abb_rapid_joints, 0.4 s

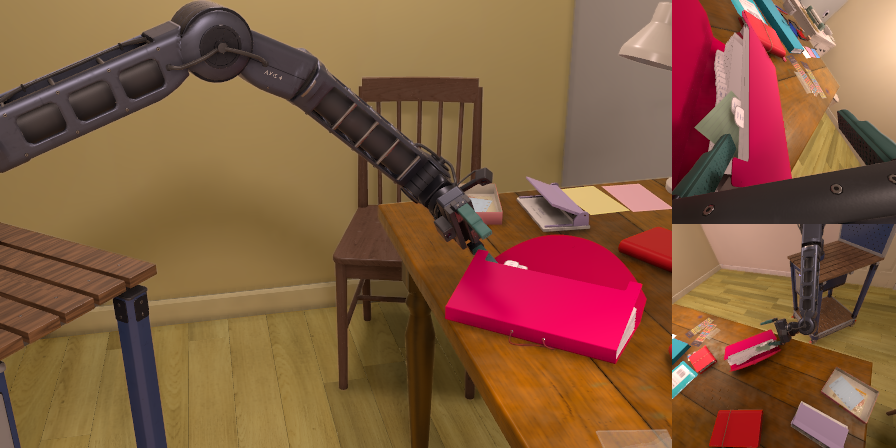R joints -57 66 1 66 -78 77 -111, 816 576 101, 81 -49 -31, -1 -55 83, 110. Camera 1287 -644 689, -50 78 -38, 85 53 -4
MoveAbsJ [-56.7,66.5,0.9,66.0,-77.9,77.2,-110.8], vmax, fine, tool0;
g_MoveTo 110.0;

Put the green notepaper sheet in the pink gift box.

MoveAbsJ [-58.1,65.5,-0.3,67.7,-82.7,74.8,-120.0], vmax, fine, tool0;
